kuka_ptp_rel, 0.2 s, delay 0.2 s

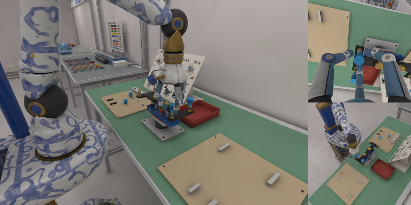R joints 33 8 7 110 -2 61 -96, 406 -182 1020, 1 -2 -100, 34 94 -2, 33, tips 0 -26 146, 21 12 147, -21 12 146. Torso joints 504. Base. Camera 92 -544 1269, 49 75 -44, 83 -56 -1

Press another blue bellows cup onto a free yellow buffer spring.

PTP_REL {A1 0.00, A2 -0.50, A3 -0.02, A4 -0.84, A5 0.10, A6 1.33, A7 -0.09}
GRIP(36.8)
